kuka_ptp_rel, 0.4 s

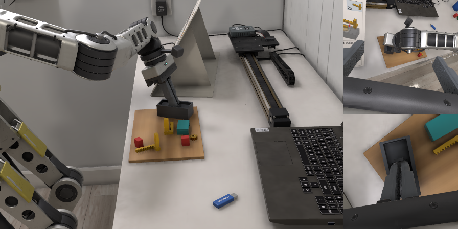R joints 70 13 -87 84 -131 89 99, 504 -41 789, 33 -17 -93, -45 -89 0, 5. L joints 76 64 -45 142 -98 69 52, 374 113 1092, 58 -57 -58, -55 -80 24, 110. Torso joints 357. Base. Camera 419 -1223 1324, 6 90 -44, 99 -9 -5

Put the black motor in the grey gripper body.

R: GRIP(19.9)
